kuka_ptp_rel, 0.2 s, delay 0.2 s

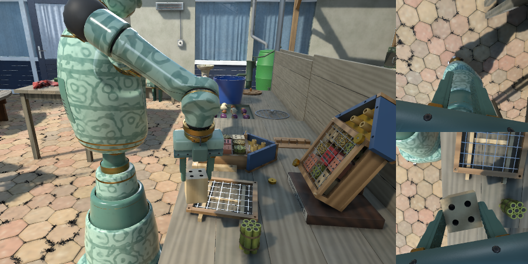R joints 62 134 -97 102 143 -72 -94, 77 -616 191, 8 22 -97, 93 -38 -1, 52. L joints 25 63 -24 128 116 -130 -54, 343 330 161, 0 -1 -100, 54 -84 0, 29. Torso joints 384. Base. Camera -208 -1124 514, 47 82 -34, 87 -49 1

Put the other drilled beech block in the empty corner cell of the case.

R: PTP_REL {A1 -1.95, A2 -2.37, A3 4.29, A4 6.86, A5 -3.83, A6 0.86, A7 2.91}
R: GRIP(42.2)
